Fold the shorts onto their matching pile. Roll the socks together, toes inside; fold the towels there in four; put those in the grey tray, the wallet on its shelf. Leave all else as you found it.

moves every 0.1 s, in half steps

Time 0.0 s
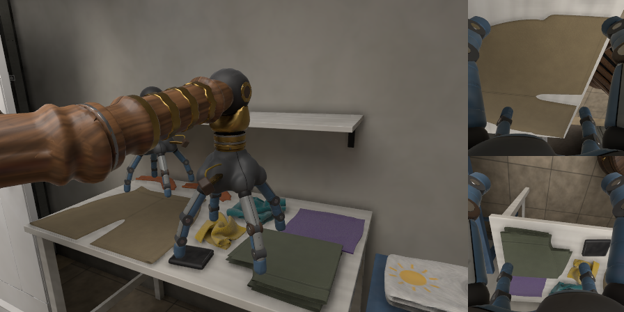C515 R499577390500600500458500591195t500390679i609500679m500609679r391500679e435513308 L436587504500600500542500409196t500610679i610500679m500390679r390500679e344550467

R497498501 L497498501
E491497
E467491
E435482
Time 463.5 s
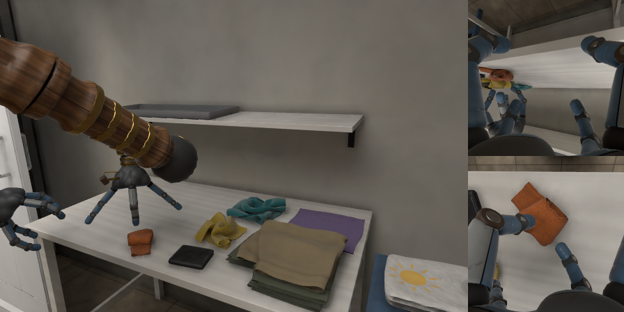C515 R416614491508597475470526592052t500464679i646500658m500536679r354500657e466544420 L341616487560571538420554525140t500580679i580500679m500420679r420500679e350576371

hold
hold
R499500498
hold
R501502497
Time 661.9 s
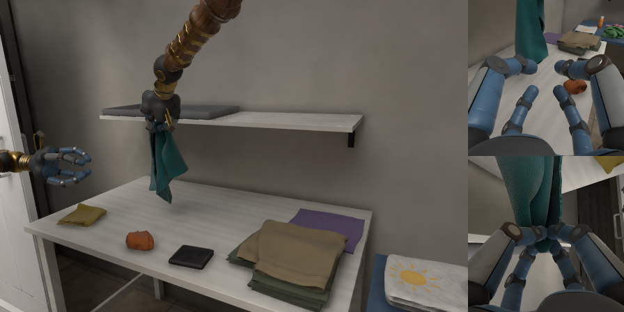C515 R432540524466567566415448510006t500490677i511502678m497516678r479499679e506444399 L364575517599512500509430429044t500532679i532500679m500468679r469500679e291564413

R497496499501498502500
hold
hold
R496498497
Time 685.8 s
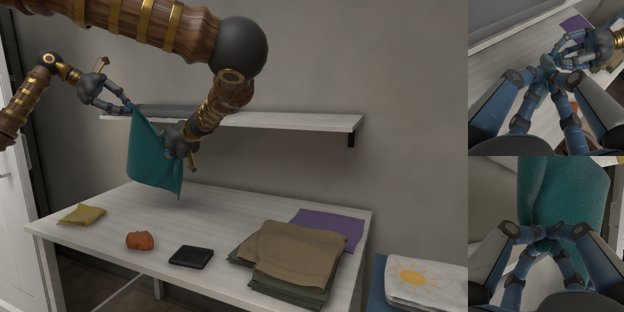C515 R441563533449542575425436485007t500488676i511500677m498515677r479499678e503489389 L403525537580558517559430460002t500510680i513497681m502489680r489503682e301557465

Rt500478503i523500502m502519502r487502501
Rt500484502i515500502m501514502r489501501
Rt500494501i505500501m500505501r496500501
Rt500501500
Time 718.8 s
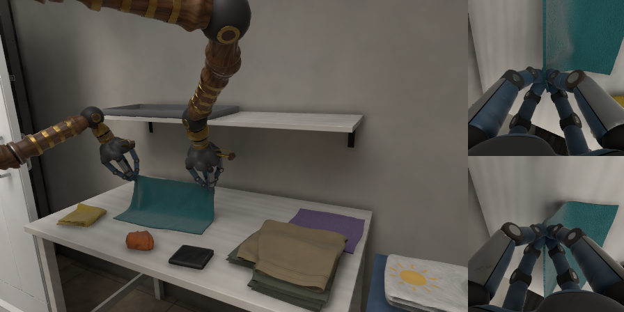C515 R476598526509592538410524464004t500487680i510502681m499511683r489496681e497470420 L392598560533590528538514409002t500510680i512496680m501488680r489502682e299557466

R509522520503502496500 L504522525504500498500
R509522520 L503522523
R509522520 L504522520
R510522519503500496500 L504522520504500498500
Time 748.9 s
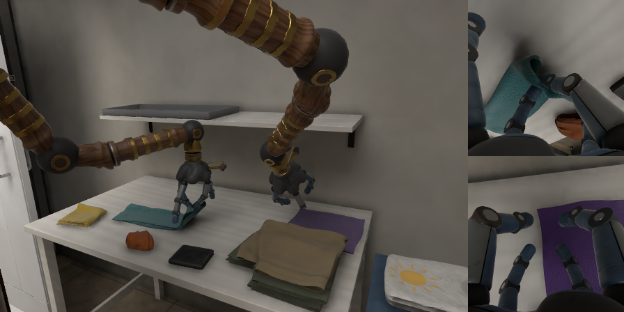C515 R558612526539574554527547416059t500460679i540500679m500540679r460500679e543492409 L462615519497600501588503452005t500502677i615500677m500478677r385500677e376550460

L479468507495498494500
L477468508495498494500
L475468508496496493500
L471472509495496491500
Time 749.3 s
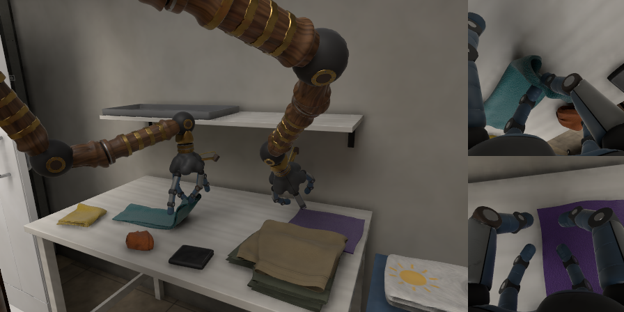C515 R558612526539574554527547416059t500460679i540500679m500540679r460500679e543492409 L458609520502600499588497453005t500502677i615500677m500478677r385500677e372552459

L471476509495498491500
L470476511495498491500
L470476511496496493500
L467478510495496494500
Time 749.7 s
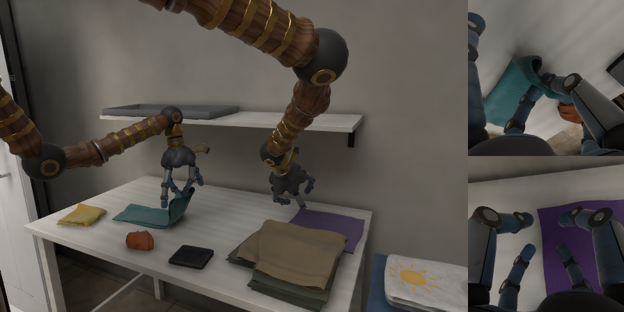C515 R558612526539574554527547416059t500460679i540500679m500540679r460500679e543492409 L451603523510599496589489456005t500503677i615500677m500479677r385500677e367553457

L465480511494496492500
L465482511495498491500
L465486511495498491500
L464488512495496491500
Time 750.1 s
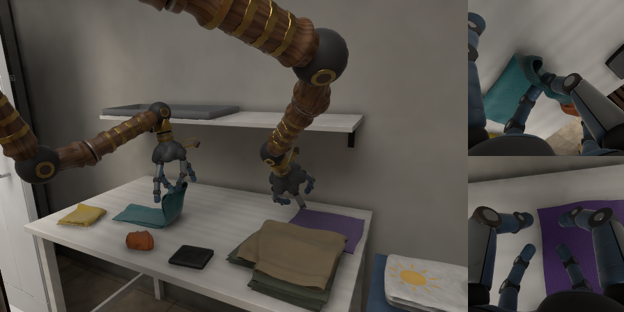C515 R558612526539574554527547416059t500460679i540500679m500540679r460500679e543492409 L444599525517598492589482459004t500503678i615500677m500479676r385500677e363555456

L462490513495496491500
L462490513495496491500
L462494513495496491500
L461494511494498489500
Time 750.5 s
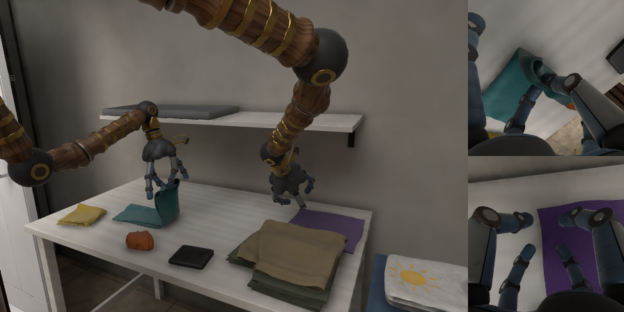C515 R558612526539574554527547416059t500460679i540500679m500540679r460500679e543492409 L437598528524597490589474462004t500503678i615500677m500479676r385500677e359556454

L462494513496498488500
L462496513496496488500
L464498512495496491500
L477498508497498495500
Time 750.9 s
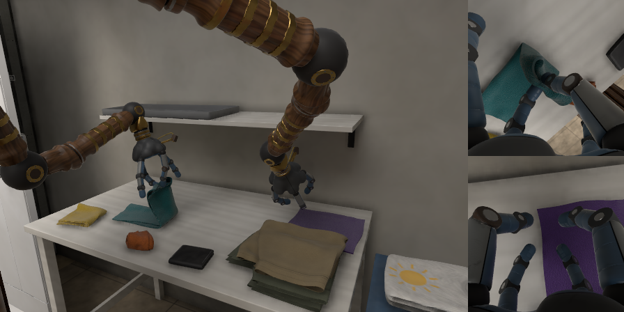C515 R558612526539574554527547416059t500460679i540500679m500540679r460500679e543492409 L429597531532594487587466465004t500503678i615500677m500479676r385500677e356558452

hold
hold
hold
L482498505498498496500e489498508
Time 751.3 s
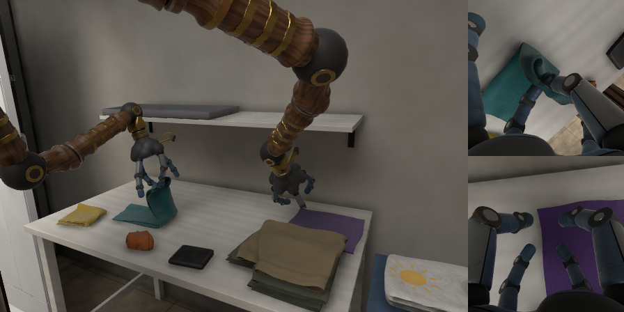C515 R558612526539574554527547416059t500460679i540500679m500540679r460500679e543492409 L428597531533594487587465466004t500503678i615500677m500479676r385500677e356558452

L464500510495498491500
L459502512496498488500
L462506513496498488500
L464508512496498488500
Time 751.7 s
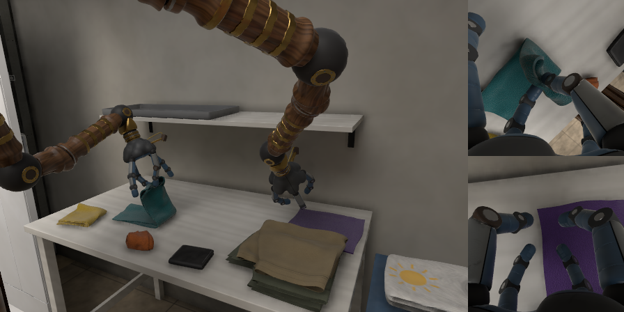C515 R558612526539574554527547416059t500460679i540500679m500540679r460500679e543492409 L421597534540591485585458468004t500503678i615500677m501479676r385500677e352558452

L464512512494498489500
L463514510495498491500
L465514511497498490500
L465516511497498490500
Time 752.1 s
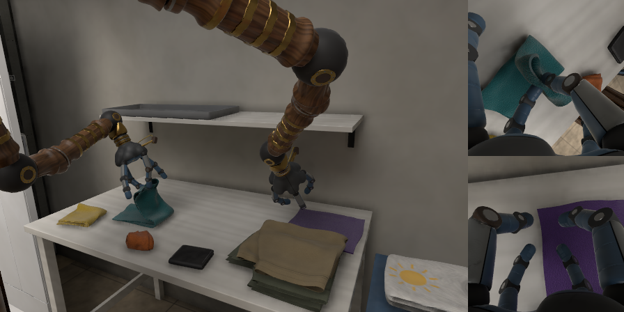C515 R558612526539574554527547416059t500460679i540500679m500540679r460500679e543492409 L414600537547587483581450471004t500503678i615500677m501479676r385500677e349559451

L464516510497498490500
L467516510497498490500
L467516510497498490500
L467518510497498490500
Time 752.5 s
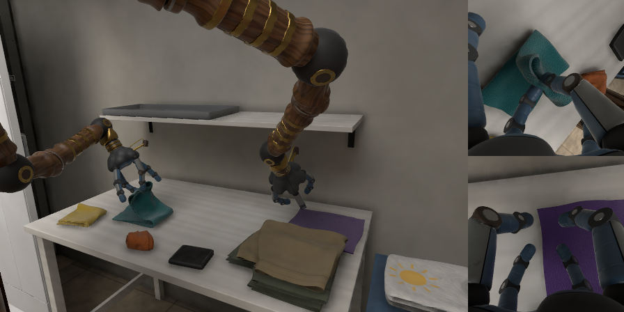C515 R558612526539574554527547416059t500460679i540500679m500540679r460500679e543492409 L407604539554582481578443473004t500503678i615500677m501480676r385500677e347559451

L469520509496498493500
L469522509496498493500
L469522509498498492500
L471524509498500492500
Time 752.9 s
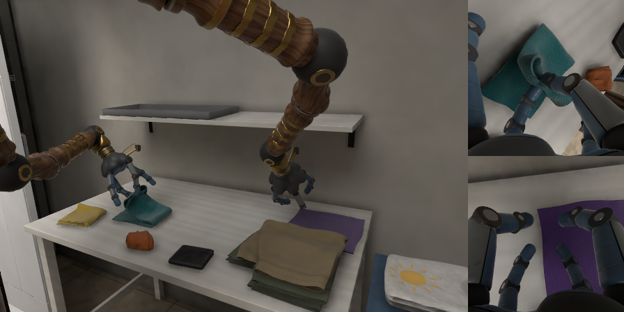C515 R558612526539574554527547416059t500460679i540500679m500540679r460500679e543492409 L401609542559578480574438476004t500503678i615500677m501480676r385500677e345558452

L472524508498500492500
L475526508499498494500
L475526508499498494500
L474526507
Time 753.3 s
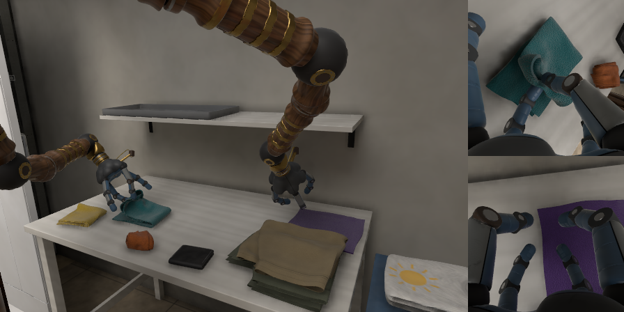C515 R558612526539574554527547416059t500460679i540500679m500540679r460500679e543492409 L395615544563574479571433477004t500503678i615500677m501480676r385500677e343557454

L476526506498500496500
L480526506
L482522505501500497500
L486516503501500497500
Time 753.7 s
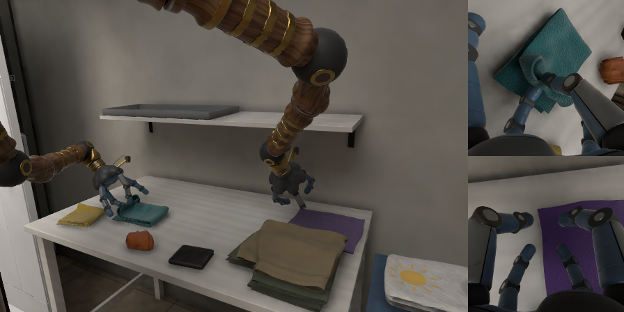C515 R558612526539574554527547416059t500460679i540500679m500540679r460500679e543492409 L391621545565573478569431477004t500503678i615500677m501480676r385500677e342556457

L492510502
L496504500
hold
hold
